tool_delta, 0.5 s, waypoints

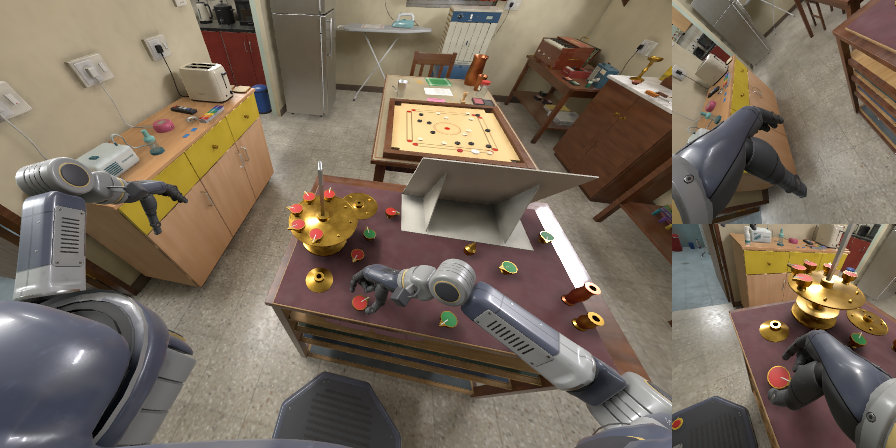R 65 563 229, -39 89 -24, -54 -1 84, 34, tips 15 13 124, 15 80 125, 7 44 74, -10 40 66, -21 39 60. L -460 456 427, 0 100 0, -12 0 -99, 96, tips 15 12 123, 21 -106 124, 4 -106 125, -13 -107 122, -28 -104 102. Base. Head 12 49. Camera 1439, 0 76 65, 100 0 0

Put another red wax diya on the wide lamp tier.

R494498515500500500499t500502500i500498500m500500500r500500500l500500500 L500500500 B500500500
